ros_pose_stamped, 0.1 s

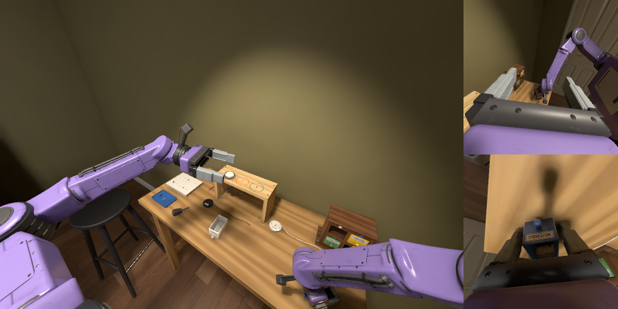R 461 -105 844, 18 -28 -94, 84 54 0, 78. L 457 227 1267, 17 -98 -12, -98 -17 0, 94. Base. Camera 131 42 1520, 78 40 -49, 45 -89 0
right_pose: {position: {x: 0.4605, y: -0.1046, z: 0.8436}, orientation: {x: 0.471, y: 0.866, z: -0.082, w: 0.148}}
right_gripper: {position: 0.0781}
left_pose: {position: {x: 0.4566, y: 0.2268, z: 1.2667}, orientation: {x: 0.573, y: -0.480, z: 0.509, w: 0.428}}
left_gripper: {position: 0.0940}
base: {forward: 0.0000, left: 0.0000, turn_left: 0.000}

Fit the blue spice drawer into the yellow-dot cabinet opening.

right_pose: {position: {x: 0.4583, y: -0.1001, z: 0.8427}, orientation: {x: 0.463, y: 0.850, z: -0.121, w: 0.220}}
left_pose: {position: {x: 0.4565, y: 0.2267, z: 1.2670}, orientation: {x: 0.573, y: -0.480, z: 0.509, w: 0.427}}
